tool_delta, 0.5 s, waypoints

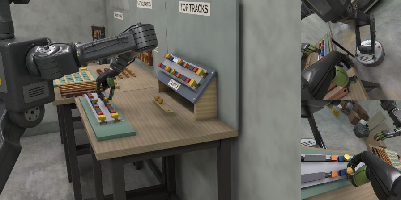R -218 451 1628, 0 100 0, -95 0 32, 17, tips 14 31 124, 23 64 125, 6 62 125, -10 41 57, -22 42 51. L -557 451 1909, 0 100 0, -20 0 98, 30, tips 15 -24 124, 24 -69 125, 6 -70 125, -10 -40 66, -21 -39 60. Base. Camera 516, -2 28 96, 100 6 0

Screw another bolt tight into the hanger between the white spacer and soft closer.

R499501501499500466510t500496500i501504500m501506500r500500500l500499501 L499500500t500500500i500500500m500500500r500500500l500500500 B500500500
